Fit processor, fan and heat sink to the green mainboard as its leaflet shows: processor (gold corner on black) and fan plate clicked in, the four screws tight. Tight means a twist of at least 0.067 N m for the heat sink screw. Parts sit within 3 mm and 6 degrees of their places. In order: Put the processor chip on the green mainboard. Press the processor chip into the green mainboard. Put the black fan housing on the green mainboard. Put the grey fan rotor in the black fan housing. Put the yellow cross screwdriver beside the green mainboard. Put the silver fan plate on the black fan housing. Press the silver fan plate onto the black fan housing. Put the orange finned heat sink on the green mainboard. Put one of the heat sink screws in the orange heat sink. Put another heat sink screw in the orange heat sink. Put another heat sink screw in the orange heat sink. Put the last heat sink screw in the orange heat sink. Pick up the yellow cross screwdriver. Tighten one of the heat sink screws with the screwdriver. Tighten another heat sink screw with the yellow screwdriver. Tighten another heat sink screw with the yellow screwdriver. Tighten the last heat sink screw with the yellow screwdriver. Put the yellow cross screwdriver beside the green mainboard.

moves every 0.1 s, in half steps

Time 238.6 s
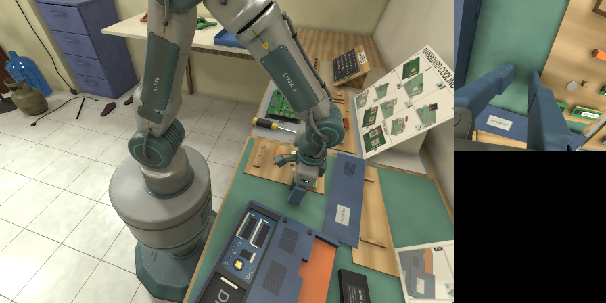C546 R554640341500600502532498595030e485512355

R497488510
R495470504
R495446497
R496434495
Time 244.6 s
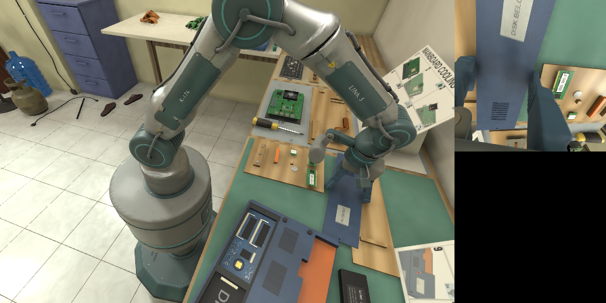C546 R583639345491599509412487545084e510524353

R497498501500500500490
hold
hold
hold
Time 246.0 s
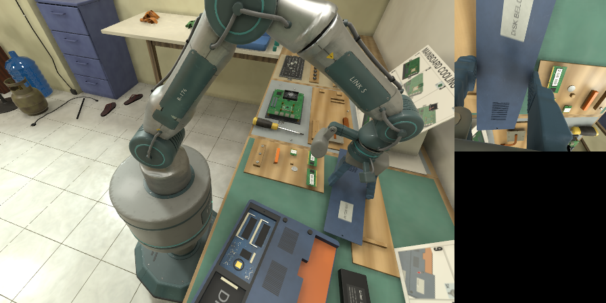C546 R583634345491599509412487545084e508523353

hold
hold
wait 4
R511496490501494503500
R524494480500488507500
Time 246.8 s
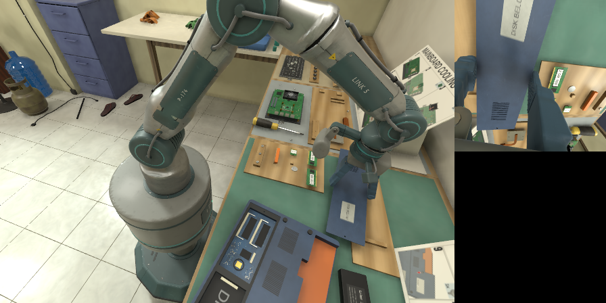C546 R584634344489599509411486543084e508523353

R532494470501486510500
R531496472500486507500
R527498472501488505500
R520500470500490504500
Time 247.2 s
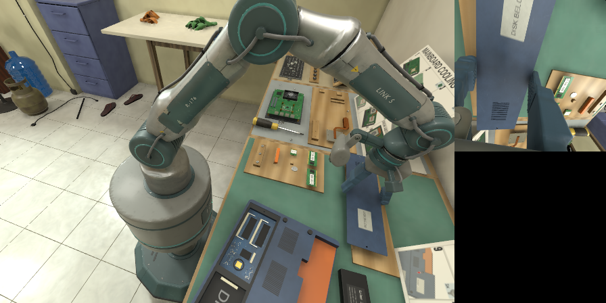C546 R591633338483598509408480534084e516529350

R514506469498492503500
R507508469499494502500
R500512477
R498512487
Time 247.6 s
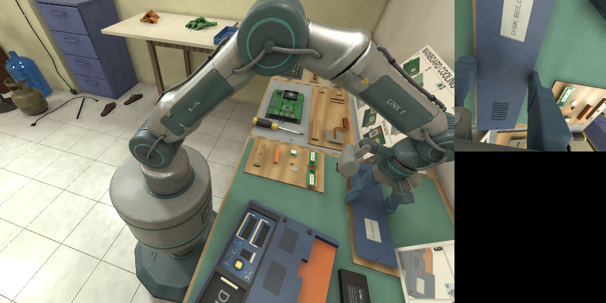C546 R592636333481598508407479531084e520533347

R498512496498500499500
R498510499
hold
R499500502
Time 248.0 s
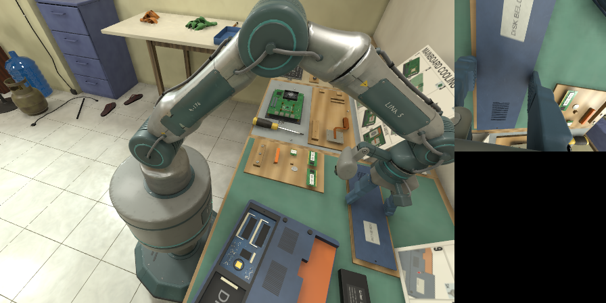C546 R592638332481598507407480531084e521534347

hold
hold
R499500502503500499510
hold
hold
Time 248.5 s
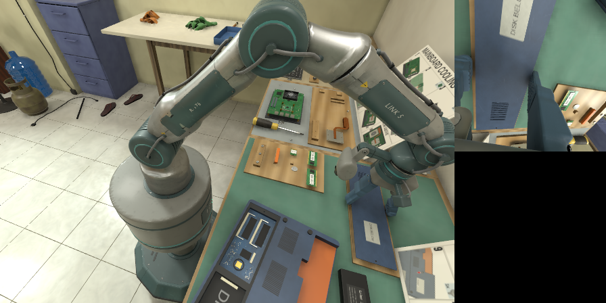C546 R592638332481598508407479531090e521534347

R497496501
R497496501
hold
hold
R497492501
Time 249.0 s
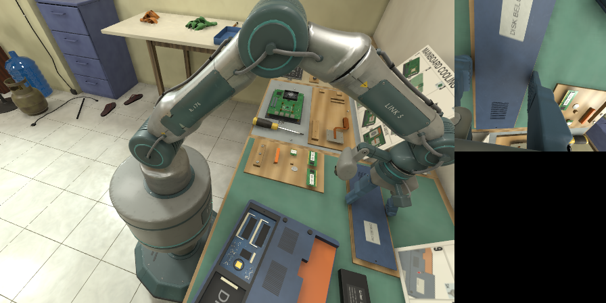C546 R592638332481598508407479531090e521534347

R495486501
R495474501
R495466501
R497464501
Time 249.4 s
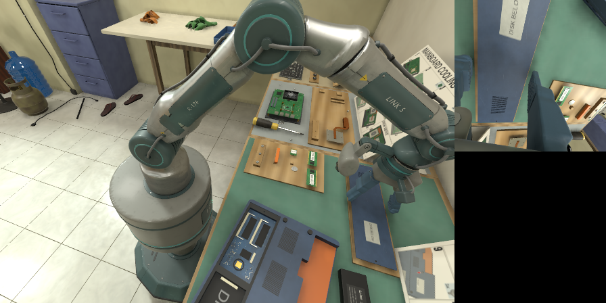C546 R592633333481598508407479531090e519532347

R497472501
hold
R499494502
hold
hold
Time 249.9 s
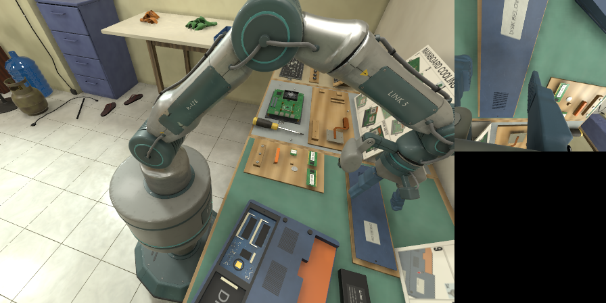C546 R592630333481598508407479531090e518531347

hold
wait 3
R532496486494500487460
R563496473491500473460
R587496464488500465460
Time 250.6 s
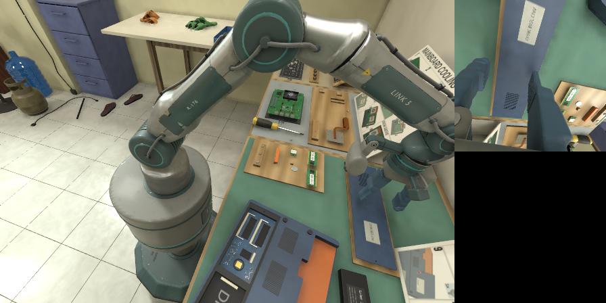C546 R600630329492600504406491532055e518532347

R593496463488500462460
R593496463485500463472
R582496465487500467500
R557512476491500476500
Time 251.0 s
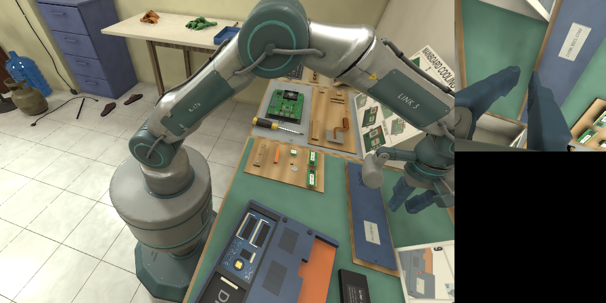C546 R617630322514599496406514531020e521534346

R532528486496500484500
R512538496
R503536499498502496500
R497528501
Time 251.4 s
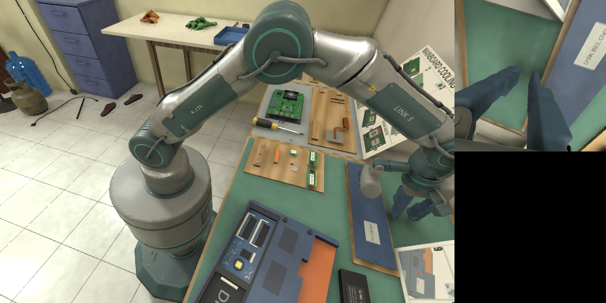C546 R620638321518598495407519532020e523536345

R493518503
R488504504
R484500507
R481496507
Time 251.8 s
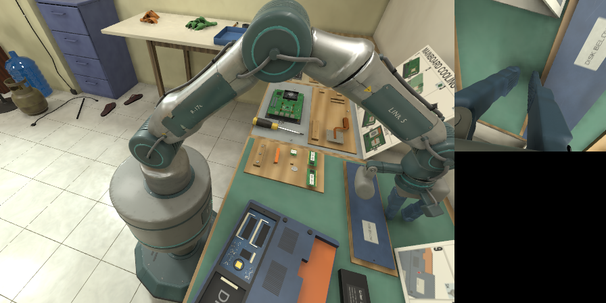C546 R618640322519598494407520532020e522535346

R482496506
R481496507
R481498507
R481498507
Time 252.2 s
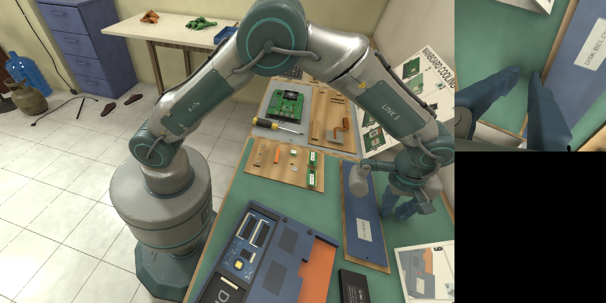C546 R614640323519598494407520532020e520533346

R482498506
R484496507
R483496509
R487496506
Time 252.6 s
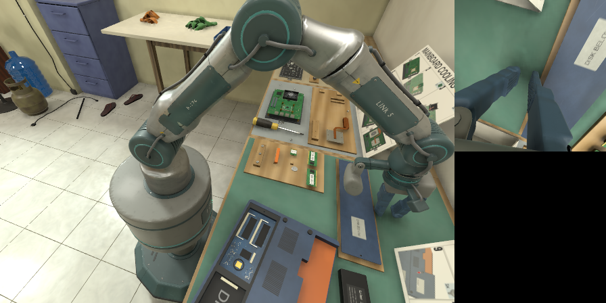C546 R611639325519598494407520532020e518531347

R491494504
R497482501
R501466498
R503446499
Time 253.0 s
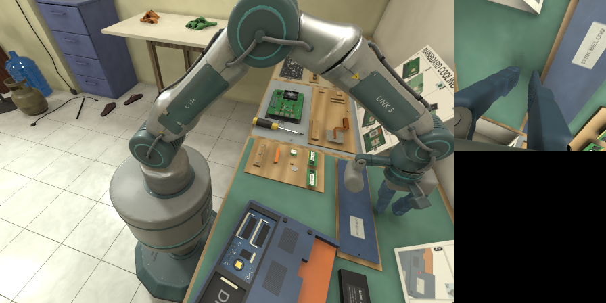C546 R611635324519598494407520532020e516530348

R501436498
R500440500
R500454500
R499474502
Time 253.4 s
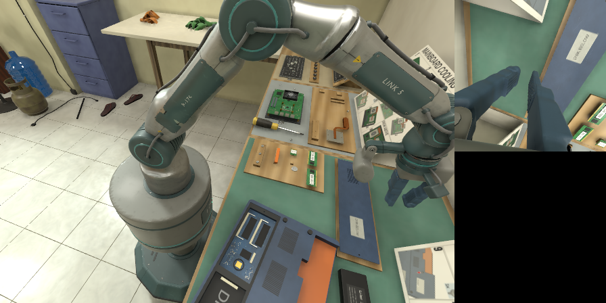C546 R612625324519598494407520532020e513527348

hold
hold
hold
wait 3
R489478491500504500500
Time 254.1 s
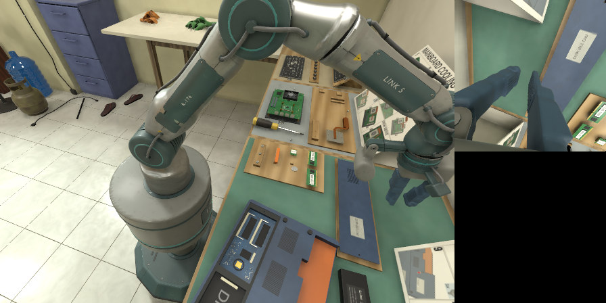C546 R612624324519598494407519532020e513527348

R475462480500510500500
R448464455502522501500
R424484436502534504500
R410498420504540505500
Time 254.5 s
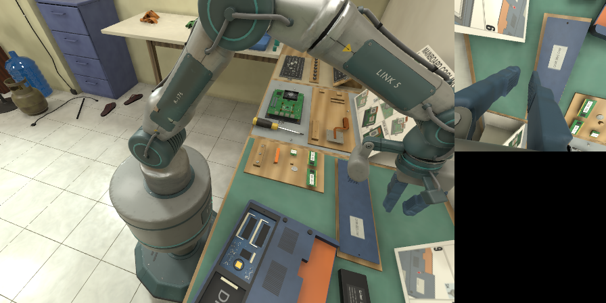C546 R601620315516598492414518548020e506523347

R409500419501542505500
R407498418501542505500
R406498420503544507500
R404498419504544505500
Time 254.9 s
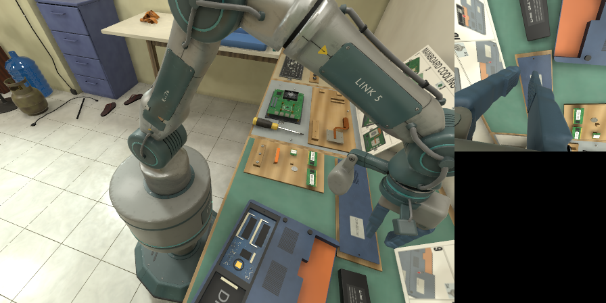C546 R582620298511599491431514571020e498519342

R406498420504542505500
R406498420502542504500
R406498420504542505500
R407498422504544505500
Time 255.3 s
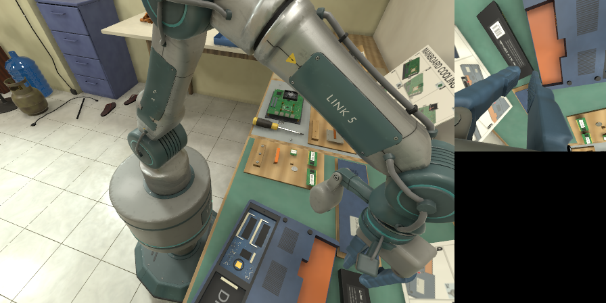C546 R564620282506600492455510589020e490517338

R408498421504544505500
R408498421502542504500
R406498420502542504500
R407498422503542502500
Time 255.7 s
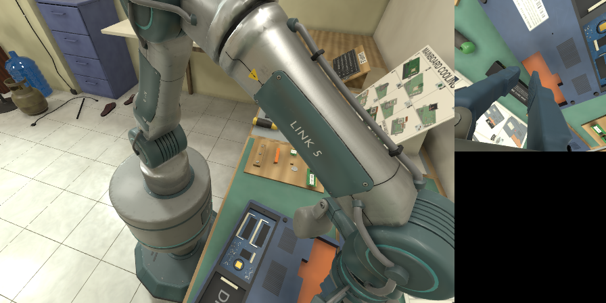C546 R546620266502600494483506598020e484516332

R408498421503544502500
R408498421503544502500
R408498421503542502500
R408498423504542500500
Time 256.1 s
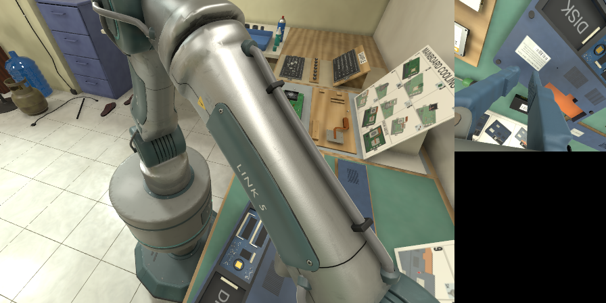C546 R527620250500600497512502599020e480517325

R412498426504540500500
R419498432504536500500
R432498442502532501500
R448498455502526501500
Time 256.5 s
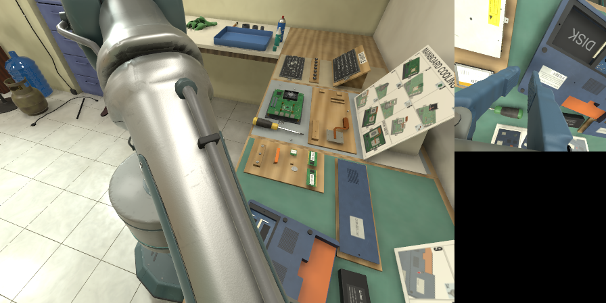C546 R512620237500600501536499593020e475520317

R460496469500518500500
R477496484500510500500
hold
hold
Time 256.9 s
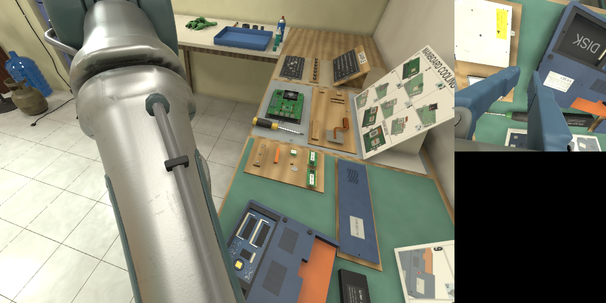C546 R509620234501600501542498591020e474521314

hold
R499498502
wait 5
R516512489500502500492
R533530476500506500500
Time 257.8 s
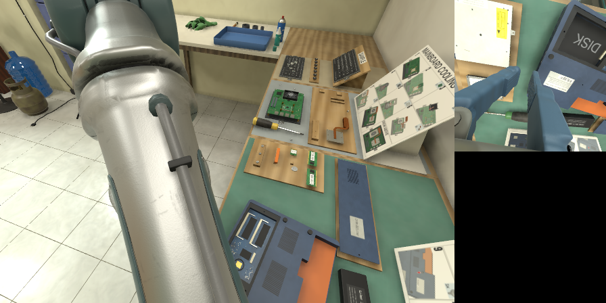C546 R509621233500600501542499591020e474522314

R543542468500508500500
R538542472500510500500
R526536481
R515536490498504499500
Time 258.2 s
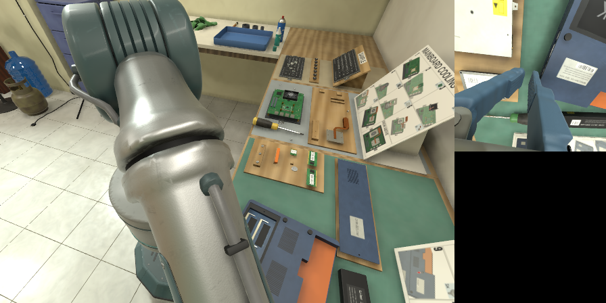C546 R517630227500600502548498588012e480529305

R507534497
R501534503
R502528508
R504518512500498500500
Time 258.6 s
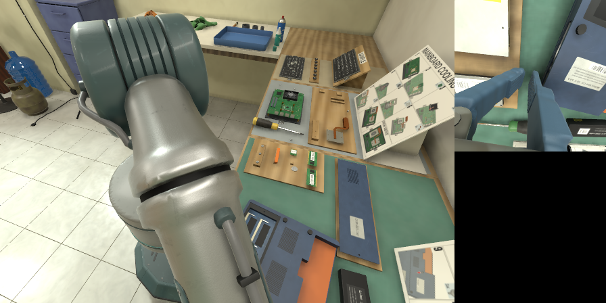C546 R518637227500600501548499588012e482531303

R509508520500496500500
R510500522498496499500
R511496528498496499500
R512496531500496500500
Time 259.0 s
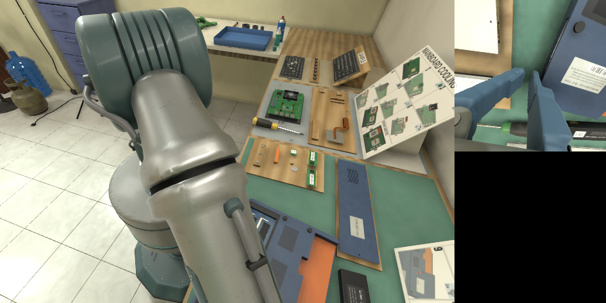C546 R520638230500600500546500589012e482529305

R514498532500496500500
R512498531500496500500
R512498531501496498500
R512496531503494499500
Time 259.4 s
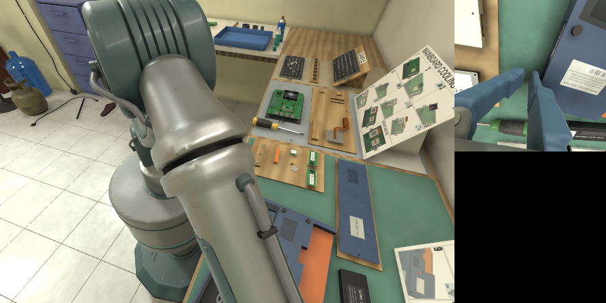C546 R523638235500600500543500590012e483527308

R513498529
R515498530500496500500
R512498531500496500500
R512496531500494500500
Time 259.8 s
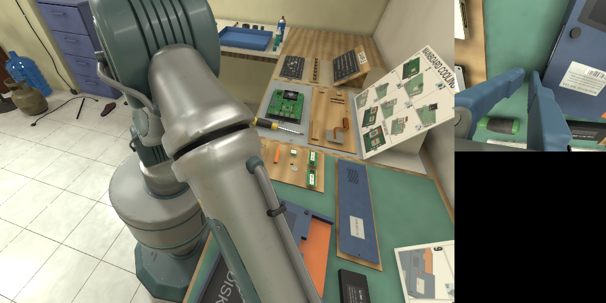C546 R526638241500600501541499591012e484526311

R513496529
R513496529500496500500
R513496529500496500500
R512496531500494500500
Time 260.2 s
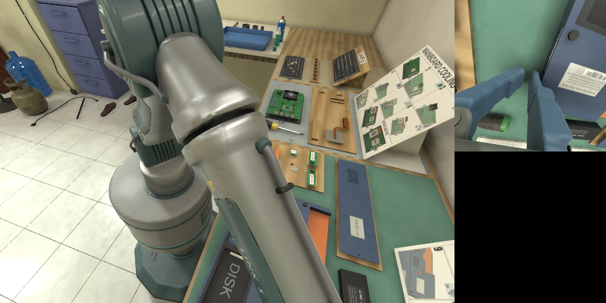C546 R529638245500600501538499593012e484525314

R512498531
R511498528500496500500
R512498526500496500500
R511496525500496500500
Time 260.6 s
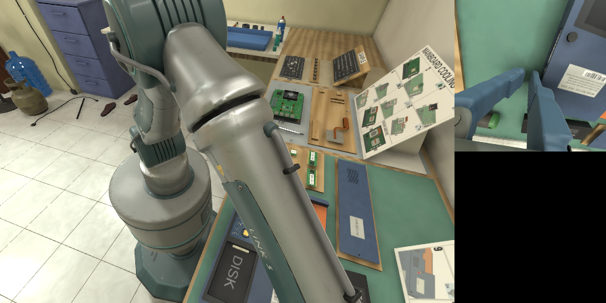C546 R531638250500600501535499594012e485523317

R504488512
R498474496
R496448491
R497424493
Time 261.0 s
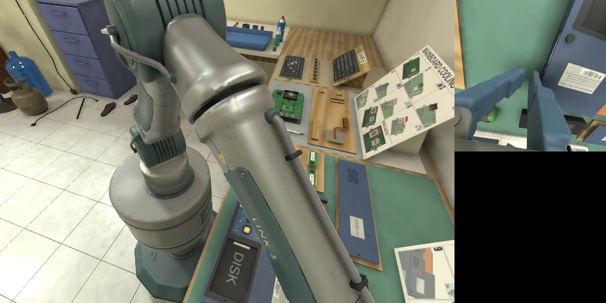C546 R532634251500600501534499594012e484522318

R497408501
R499404502
R499408502
R500416500
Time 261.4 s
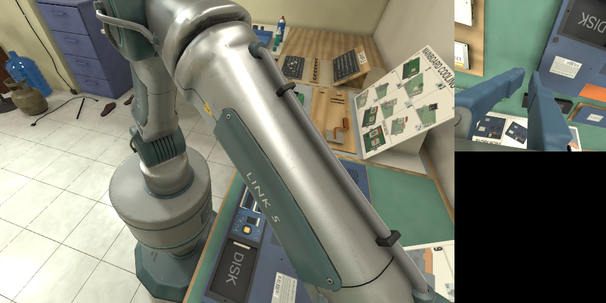C546 R532615251500600501534499594012e481518324

R497434501
R497452501
R498474503
R499490502
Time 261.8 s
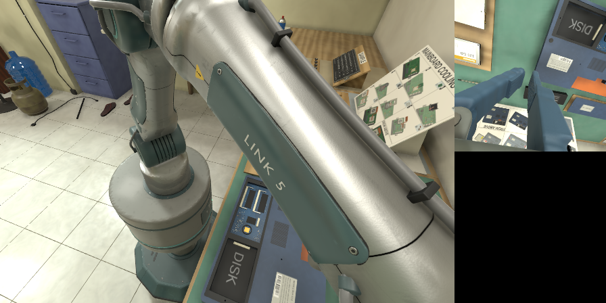C546 R532605251500600501534499594012e479517326

hold
hold
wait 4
B500502500
B498507500
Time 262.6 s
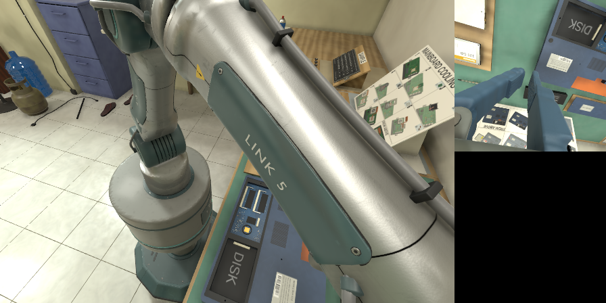C546 R532606251500600501534499594012e479517326

B496514500
B493523500
B491531500
B489538499
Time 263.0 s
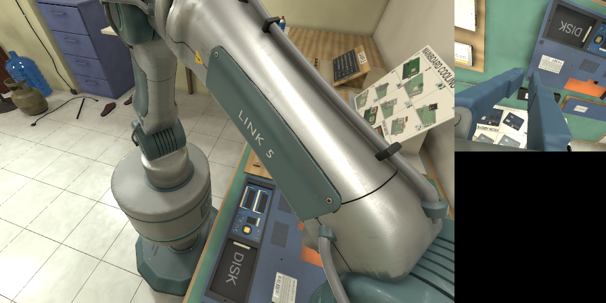C546 R531606259500600501534499594012e478517334

B487545499
B485552499
B483558500
B482563500
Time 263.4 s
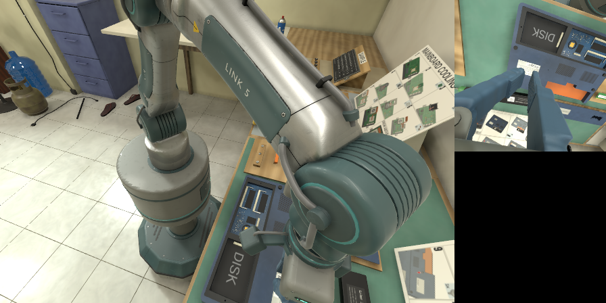C546 R528605279500600501534499594012e475517355

B480567499
B479570499
B479572499
B479574499
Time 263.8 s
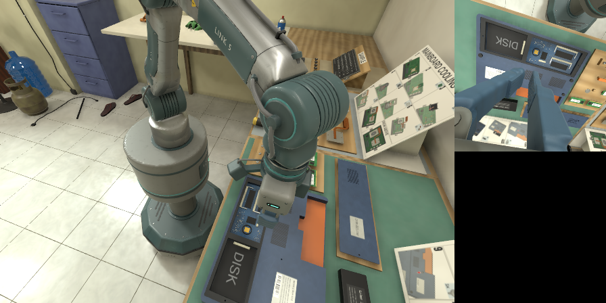C546 R524605308500600501534499594012e472517383

B478575499
B478575499
B478574500
B479572500
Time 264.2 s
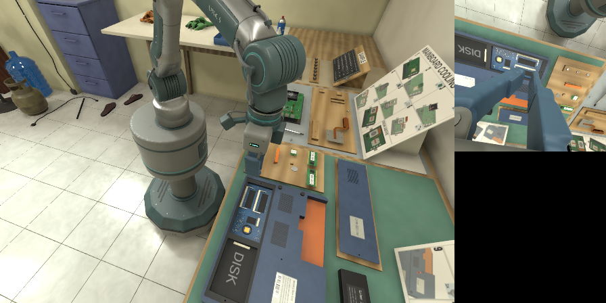C546 R520605338500600501535499594012e468517413

B480568499
B482564499
B483560499
B484555500
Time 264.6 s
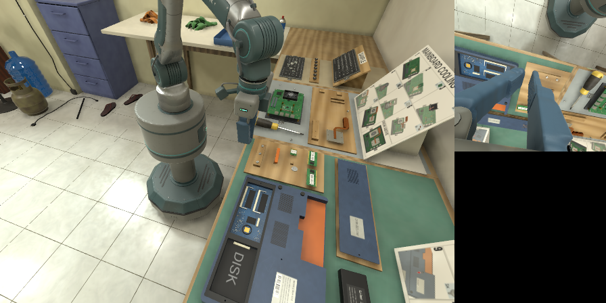C546 R517606365500600501535499594012e465517440

B486548500
B488541500
B490534499
B492527499
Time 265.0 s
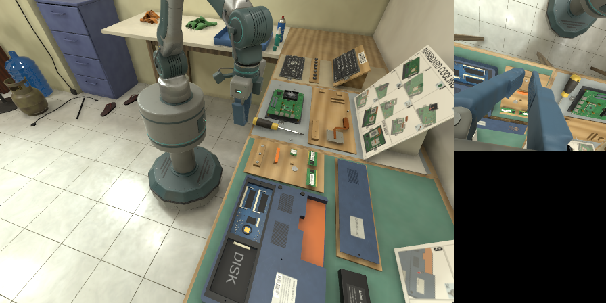C546 R515606383500600501535499594012e463517458

B495518500
B497510500
hold
hold
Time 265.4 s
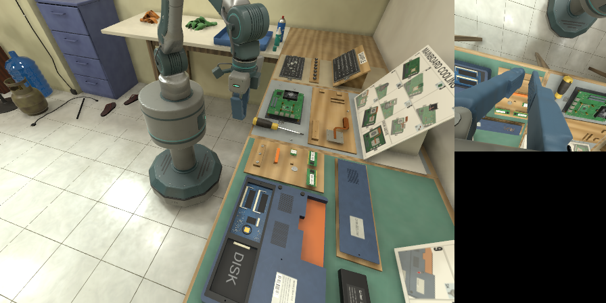C546 R514606388500600501535499594012e462517463

hold
hold
hold
R512508519500500500536
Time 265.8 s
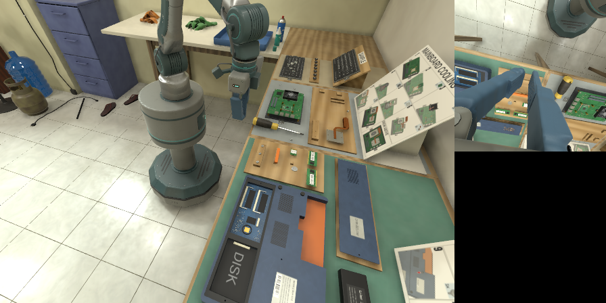C546 R514606388500600501535499594012e462517463

R526522534
R545536557498500499500
R555544568
R560550578498500499500
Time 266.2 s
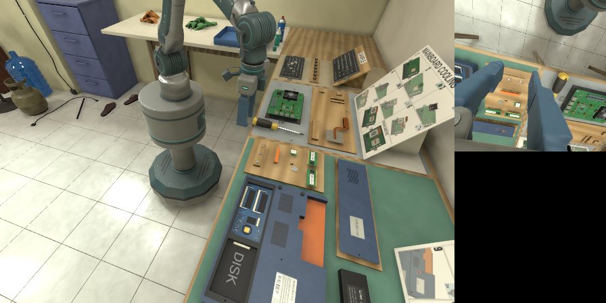C546 R522612397500600500535500594048e465517467

R561552577
R561550577
R559548576499500497500
R553544567
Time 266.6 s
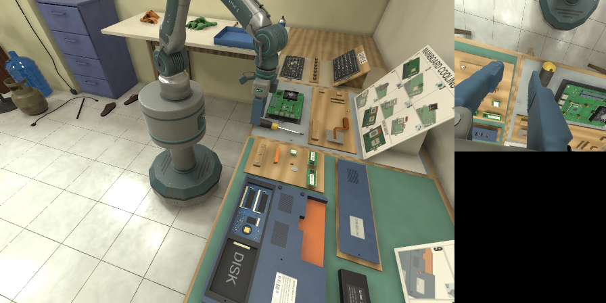C546 R534623412500600499535501594048e471518470

R543538556
R532526543
R523516532
R510506518
